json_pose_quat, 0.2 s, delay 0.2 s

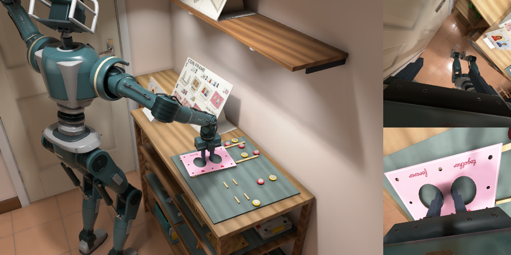R 245 -556 827, 0 0 -100, 82 -57 0, 27. L 338 336 1323, 0 0 -100, 0 -100 0, 110. Base. Camera -857 -1281 1879, 67 49 -55, 59 -81 -1
{"right": {"position": [0.245, -0.556, 0.827], "rotation": [0.001, 0.885, 0.465, -0.001], "gripper": 0.027}, "left": {"position": [0.338, 0.336, 1.323], "rotation": [0.000, -1.000, 0.000, 0.000], "gripper": 0.110}, "base": [0.000, 0.000, 0.000]}

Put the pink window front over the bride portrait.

{"right": {"position": [0.247, -0.555, 0.840], "gripper": 0.000}}
